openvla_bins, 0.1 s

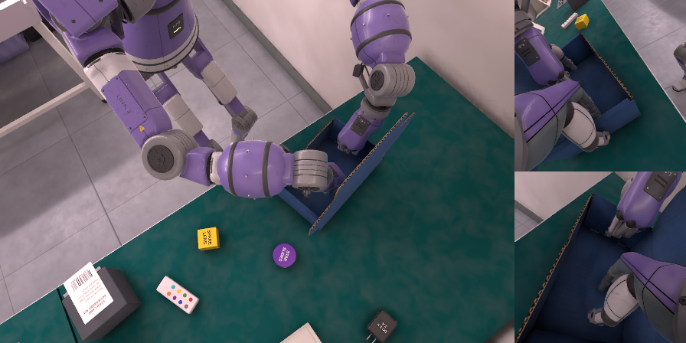R 150 47 838, -15 52 84, 83 -40 39, 22, tips 15 21 125, 15 73 125, 6 43 74, -10 40 66. L 251 -79 868, 26 21 94, 65 -76 -1, 8, tips 15 -32 123, 16 -64 124, 6 -45 69, -10 -42 61. Base. Camera 830, -10 -38 -92

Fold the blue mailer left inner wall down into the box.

128 128 128 128 128 128 88 128 128 128 128 128 128 128 128 128 128 128 128 128 128 127 128 127 129 0 128 125 127 128 131 127 128 128 127 128 128 127 128 128 128
